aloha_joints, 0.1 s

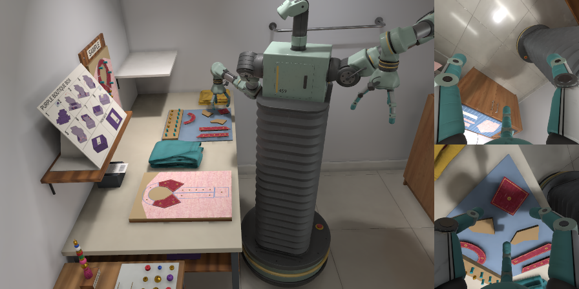R joints -45 4 116 84 91 -135 -101, -338 -516 78, 1 0 -100, 75 66 1, 89, tips 0 -53 147, 45 26 147, -45 26 147. L joints -4 127 25 125 -80 99 -79, 307 331 481, 0 0 -100, 0 -100 0, 142, tips 0 82 147, 71 -41 147, -71 -41 147. Torso joints 481. Base. Camera 1513 193 1073, -78 -31 -55, -34 94 -5
[-0.076, 2.223, 0.429, 2.177, -1.390, 1.731, -1.373, 1.00, 0.000, 0.082, 0.147, 0.071, -0.041, 0.147, -0.071, -0.041, 0.147, -0.789, 0.067, 2.023, 1.464, 1.590, -2.360, -1.764, 0.62, 0.000, -0.053, 0.147, 0.045, 0.026, 0.147, -0.045, 0.026, 0.147, 0.481, 0.000, 0.000, 0.000]

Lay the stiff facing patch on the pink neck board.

[-0.076, 2.224, 0.430, 2.177, -1.390, 1.730, -1.373, 1.00, 0.000, 0.082, 0.147, 0.071, -0.041, 0.147, -0.071, -0.041, 0.147, -0.802, 0.106, 2.096, 1.255, 1.416, -2.198, -2.010, 0.63, 0.000, -0.053, 0.147, 0.046, 0.027, 0.147, -0.045, 0.027, 0.147, 0.481, 0.000, 0.000, 0.000]
